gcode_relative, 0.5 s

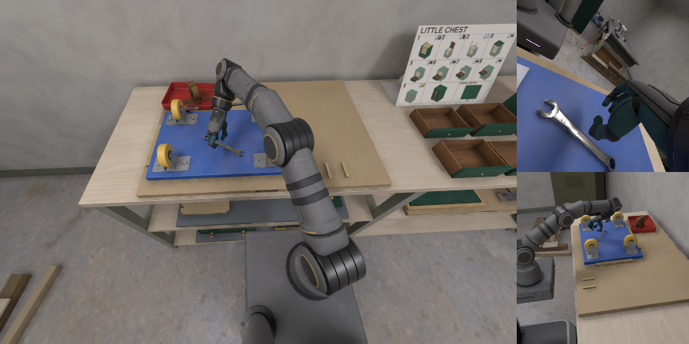R 444 262 97, -10 5 -99, -86 50 11, 12, tips 14 22 90, 14 57 92, 5 37 62. Base. Camera 11 154 592, 53 -3 -85, -5 -100 0

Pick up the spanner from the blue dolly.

G91 G1 X-0.9 Y0.3 Z0.4 A0.0 B0.0 C0.0 S13.2
M100 (base) 22.9 -13.3 -0.1
